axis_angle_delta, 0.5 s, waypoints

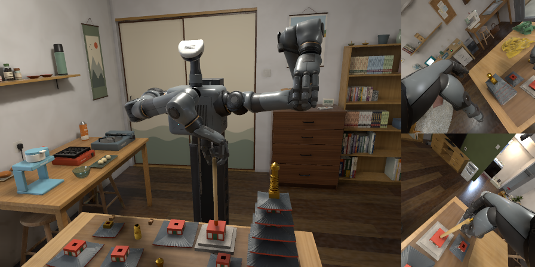R 518 236 333, -1 -1 -100, -29 96 0, 14, tips 17 32 124, 25 63 124, 6 63 124, -13 40 67. L 498 504 545, 0 0 -100, -100 0 0, 96, tips 17 13 122, 29 -106 123, 6 -107 125, -18 -107 121. Base. Camera 1344 505 681, -90 -34 -28, -34 94 -4

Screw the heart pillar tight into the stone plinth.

right position: 0.0 0.0 0.0; rotation: 0.01 0.01 1.00 7.3; gripper: 0.0; thumb: 0.2 1.7 -0.6; index: 0.0 -0.7 -0.2; middle: 0.0 -0.8 -0.3; ring: 0.0 0.0 -0.3
left position: -0.1 0.0 0.0
base: 0.0 0.0 0.0
